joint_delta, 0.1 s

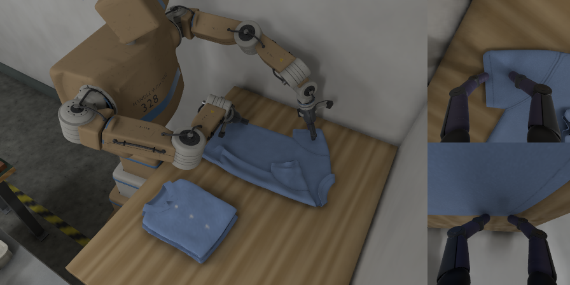R joints 80 -9 -95 87 -44 -17 -1, 314 192 815, 6 65 -75, -100 9 -1, 31, tips 0 -24 146, 0 24 146. L joints 99 -1 -129 37 -62 19 -109, 601 231 817, 27 13 -96, 43 -90 0, 35, tips 0 26 146, 0 -26 146. Torso joints 416. Base. Camera 622 -723 1744, -28 61 -74, 92 39 -2

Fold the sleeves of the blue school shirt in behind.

R500499499495500503498491t500505500i500495500 L495493494486503508499491t500495500i500505500 B500500500
